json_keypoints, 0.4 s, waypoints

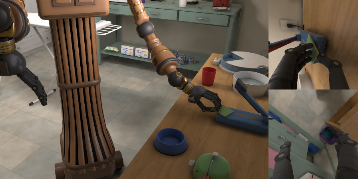R 699 -237 1039, 0 0 -100, 0 100 0, 126, tips 0 -75 145, 23 74 147, 0 74 147, -23 74 147. L 511 574 754, 64 63 -44, -32 -31 -90, 4, tips 0 11 144, 23 -10 146, 0 -10 146, -23 -11 146. Camera 1396 -111 1403, -84 27 -47, 30 95 0
{"right": {"points": [698.9, -236.7, 1159.5, 698.9, -309.8, 1039.5, 698.9, -163.7, 1039.5], "thumb": [0.0, -75.3, 145.1], "index": [23.0, 73.6, 146.7], "middle": [0.0, 73.6, 146.7], "ring": [-23.0, 73.6, 146.7]}, "left": {"points": [434.3, 499.2, 806.9, 507.7, 570.6, 743.3, 515.2, 577.9, 764.4], "thumb": [0.0, 11.2, 143.9], "index": [23.0, -10.0, 145.8], "middle": [0.0, -10.1, 146.2], "ring": [-23.0, -10.5, 146.0]}}

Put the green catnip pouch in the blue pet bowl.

{"right": {"points": [699.0, -236.7, 1159.5, 698.9, -309.8, 1039.5, 698.9, -163.7, 1039.5]}, "left": {"points": [434.5, 485.5, 832.3, 509.1, 556.0, 769.3, 516.2, 561.6, 787.1], "thumb": [0.0, 2.3, 140.1], "index": [23.0, -5.3, 144.1], "middle": [0.0, -4.4, 144.3], "ring": [-23.0, -5.7, 144.1]}}
